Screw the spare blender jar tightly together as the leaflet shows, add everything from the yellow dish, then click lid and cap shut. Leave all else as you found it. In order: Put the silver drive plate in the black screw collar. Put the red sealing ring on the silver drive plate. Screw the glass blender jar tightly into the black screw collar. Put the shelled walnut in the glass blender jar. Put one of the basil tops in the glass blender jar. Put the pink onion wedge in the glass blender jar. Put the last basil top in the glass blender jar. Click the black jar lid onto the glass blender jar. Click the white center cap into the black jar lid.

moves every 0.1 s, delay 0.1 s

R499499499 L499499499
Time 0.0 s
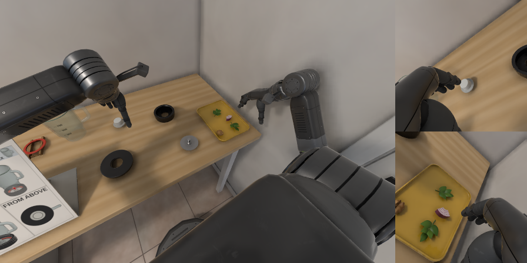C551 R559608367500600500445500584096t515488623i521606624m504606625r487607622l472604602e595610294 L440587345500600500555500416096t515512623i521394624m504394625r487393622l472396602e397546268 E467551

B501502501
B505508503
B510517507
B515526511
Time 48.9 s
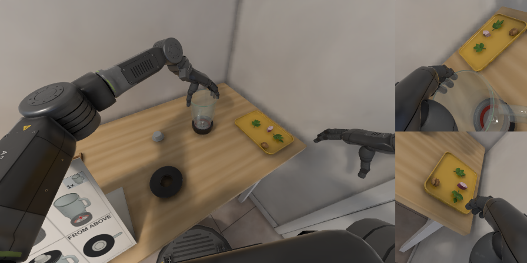C549 R615604317500600500458500591096t515475616i521619616m504620618r488619614l472616593e629578222 L507591376501600499408501462096t516509623i521385618m504389625r488394622l472397603e434548309 E490549

L497482491500475500500
L496485487500468499500e479471494
L496487485500465499500e483467492
L495490484500464499500e491465492
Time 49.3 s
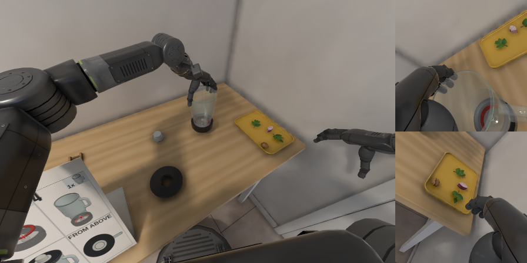C549 R616604317500600500458500591096t515475616i521619616m504620618r488619614l472616593e629578223 L505586372501600500431501428096t516509623i521385618m504389625r488394622l472397603e425538307 E490549

L495493483500464499500
L495494482500463499500
L495496483499463500500
L495497484499464500500
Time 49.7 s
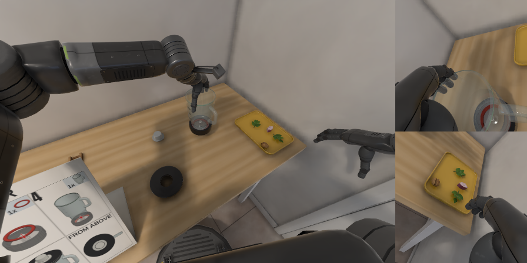C549 R616604317500600500458500591096t515475616i521619616m504620618r488619614l472616593e629578223 L504585366502600501475501403096t516509623i521385618m504389625r488394622l472397603e426527305 E490549

L496498485500464500500e524483500
L496499486500464500500e527485500
L496500486500463500500e529490501
L495502487499463500500e530500504
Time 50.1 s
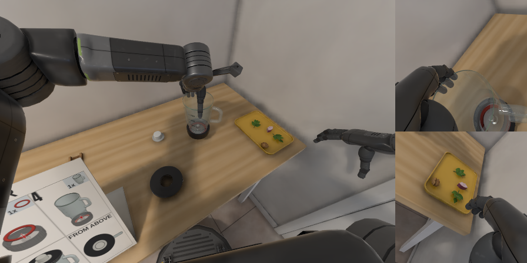C549 R616604317500600500458500591096t515475616i521619616m504620618r488619614l472616593e629578223 L502585360501600502526502403096t516509623i521385618m504389625r488394622l472397603e435521305 E490549

L496502488500463500500e527515508
L497504490500464500500e525529511
L497506492499464499500e525535511
L497507494499466499500
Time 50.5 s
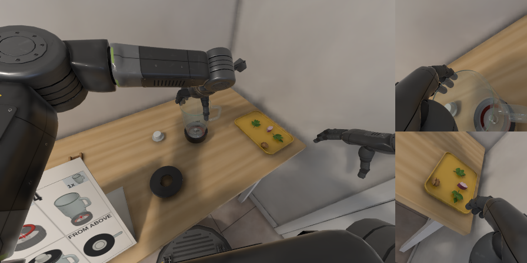C549 R615604317500600500458500591096t515475616i521619616m504620618r488619614l472616593e629578223 L501587356501600503570501429096t516509623i521385618m504389625r488394622l472397603e444530308 E490549

L498508495499469500500
L499509496500478500500
L499512497500489500500
L498512499500496500500
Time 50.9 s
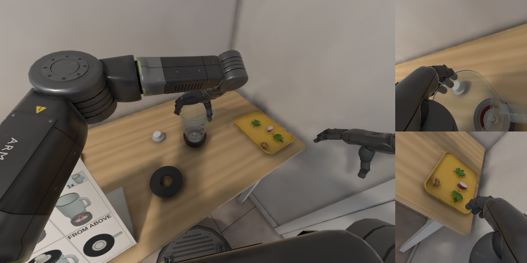C549 R615604317500600500458500591096t515475616i521619616m504620618r488619614l472616593e629578223 L501592355500600502589501455096t516509623i521385618m504389625r488394622l472397603e451536309 E490549

L498512499t495469501i498528508
L499507499
L499506498
hold
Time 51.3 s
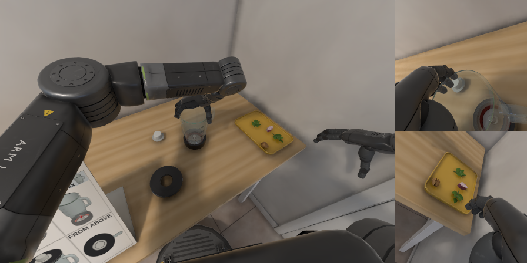C549 R615603317500600500458500591096t515475616i521619616m504620618r488619614l472616593e629578223 L500594355500600503590501456096t516509623i522384618m504389625r488394622l472397603e452538310 E490549

hold
L499506498499514500500
L498506497500530500500e475505502
L497506497500545500500e459508501
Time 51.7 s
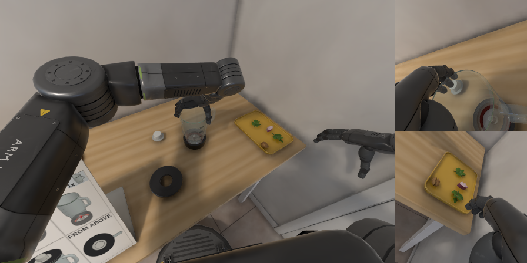C549 R615604317500600500458500591096t515475616i521619616m504620618r488619614l472616593e629578223 L500594355500600502580501440096t516508623i522384618m504389625r488394622l472397603e447538310 E490549

L496506496500554500500e449510498
L495506497500559501500e445511494
L495506497500560501500e445510490
L495506498499560500500e449508486
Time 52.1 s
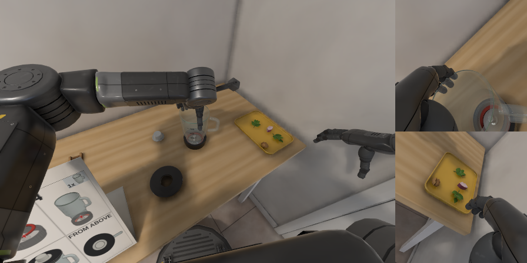C549 R615604317500600500458500591096t515475616i521619616m504620618r488619614l472616593e629578223 L499595355501600502515501401096t516508623i522384618m504389625r488394622l472397603e425541308 E490549

L495506499499559500500e453509485
L494506500500553500500e464510487
L494506501500547499500e475513490
L495506502500543499500e485514494
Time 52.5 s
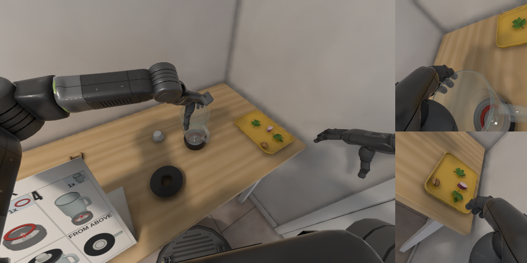C549 R616603317500600500458500591096t515475616i521619616m504620618r488619614l472616593e629578223 L498594354501600500444501417096t516508623i522384618m505389625r488394622l472397603e411543303 E490549

L495506502500542499500
L496506503500542500500
L496506503499541500500
L497506503499538499500
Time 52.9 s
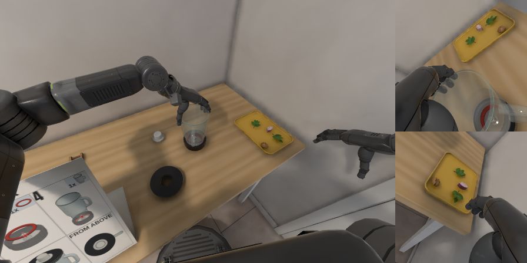C549 R616604317500600500458500591096t515475616i521619616m504620618r488619614l472616593e629578223 L498595356501600500408500462096t516508623i522384618m505389625r488394622l472397603e411551304 E490549

L497506503499531499500
L498506502500518499500
L498506501500507500500
hold
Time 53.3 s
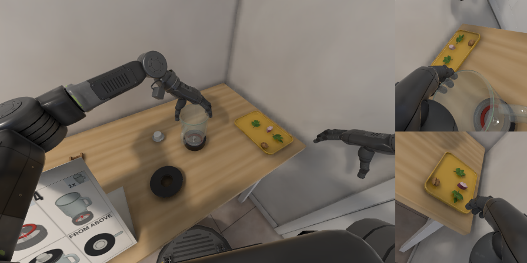C549 R616604317500600500458500591096t515475616i521619616m504620618r488619614l472616593e629578223 L497595356501600499401501490096t516508623i522384618m505389625r488394622l472397603e415554305 E490549

hold
Le499497500
Le500488501
Le498481499
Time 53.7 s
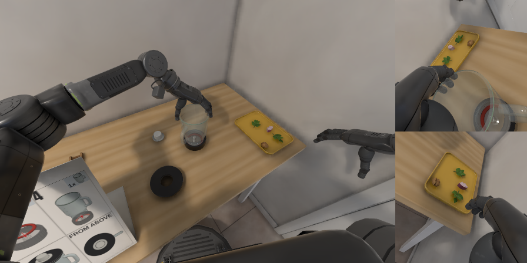C549 R616603317500600500458500591096t515475616i521619616m504620618r488619614l472616593e629578223 L498595356501600499401501490096t516508623i522384618m505389625r488394622l472397603e415551305 E490549

Le501477500
Le501477500
Le504476499
Le504480499
